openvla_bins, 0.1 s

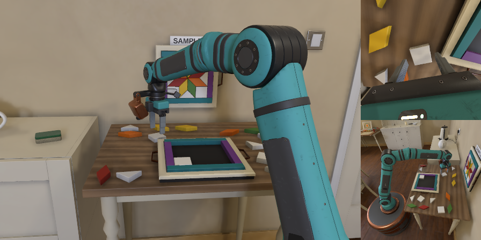R -93 33 1091, -1 95 31, 55 27 -79, 70. Base. Camera 424, 1 -95 -31

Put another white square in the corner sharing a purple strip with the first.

128 133 130 128 128 128 163 128 128 128
